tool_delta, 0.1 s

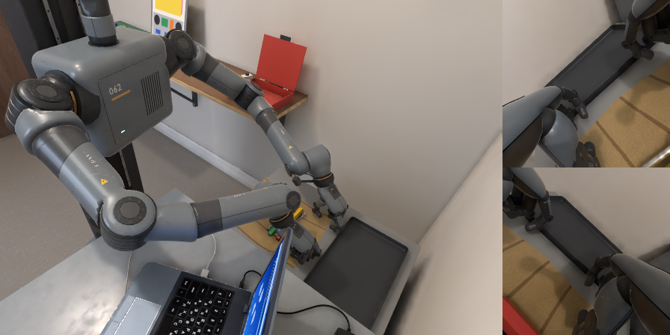R 180 732 481, 0 100 0, 85 0 -52, 22, tips 17 20 107, 26 73 109, 6 44 75, -13 40 67. L 292 740 610, -1 100 0, -69 -1 72, 22, tips 17 -20 108, 26 -73 109, 6 -44 75, -13 -40 67. Base. Camera 753, 4 65 76, 100 -6 0

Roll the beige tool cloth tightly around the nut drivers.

R500499514500500500501t500500500i500500500m500500500r500500500 L500500514500500500500t500500499i500501500m500500499r500500500 B500500500
